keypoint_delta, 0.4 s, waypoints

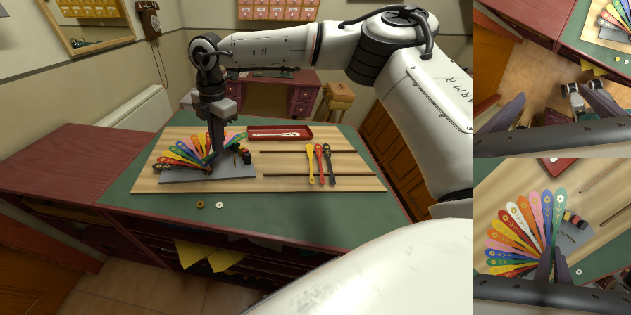R -59 335 389, 0 100 0, 71 0 -70, 8. L -408 140 78, 0 100 0, 91 0 41, 128. Base. Head -24 44. Camera 430, 0 69 72, 100 0 0

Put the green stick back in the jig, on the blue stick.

R500507500507500495495500506 L500500500 B500500500 E501500
